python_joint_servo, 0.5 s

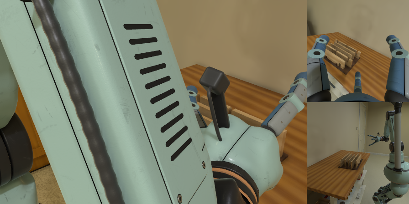R joints 56 15 134 79 99 -50, 338 -99 1121, 66 74 -7, 70 -65 -28, 142, tips 0 -82 147, 71 41 147, -71 41 147. Torso joints 254. Base. Camera 139 -363 1315, 23 86 -46, 95 -29 -7
arm.servo_j([0.977, 0.269, 2.337, 1.375, 1.725, -0.874])
arm.gripper.move(0.142)
arm.move_thumb(0.000, -0.082, 0.147)
arm.move_index(0.071, 0.041, 0.147)
arm.move_middle(-0.071, 0.041, 0.147)
torso.move(0.254)
base.move(0.000, 0.000, 0.000)

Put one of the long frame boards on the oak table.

arm.servo_j([0.981, 0.270, 2.336, 1.373, 1.728, -0.874])
base.move(0.023, 0.050, 0.000)
